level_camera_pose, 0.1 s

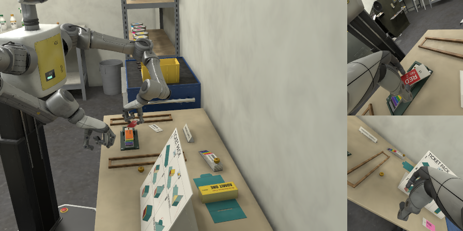R -295 664 1217, 2 100 -2, 99 -2 14, 28, tips 15 20 122, 17 82 123, 7 47 80, -11 43 71. L -220 773 1671, 1 100 3, 96 0 -26, 19, tips 16 -26 123, 17 -74 124, 7 -48 68, -11 -46 61. Base. Camera 856, -1 40 92, 100 2 0
R426666554502600498599498514028t500500500i500500500m500500500r500500500 L445693668501600503596500474019t500500500i500500500m500500500r500500500 B500500500

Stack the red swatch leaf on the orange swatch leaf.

L437693667498600503600502500004t501490497i502510497m500500501r500500501
